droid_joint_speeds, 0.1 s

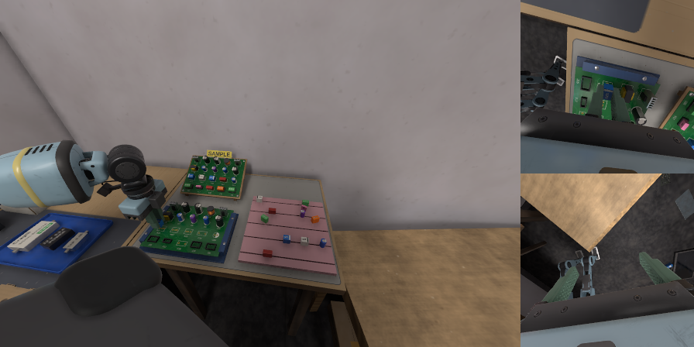R joints 131 80 -75 130 -69 110 -127, 341 -363 218, 0 0 -100, 0 -100 0, 110. L joints 106 102 -85 126 87 -83 138, 318 489 47, 0 1 -100, 92 40 0, 15. Torso joints 386. Base. Head 32 36. Camera 196 46 473, 69 43 -59, 53 -85 0

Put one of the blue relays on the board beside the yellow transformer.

[0.00, 0.00, 0.00, 0.00, 0.00, 0.00, 0.00, 0.00, -0.03, -0.02, -0.03, -0.01, -0.03, 0.05, 0.02, 0.93, 0.000, 0.000, 0.000, 0.00, 0.00, 0.00]
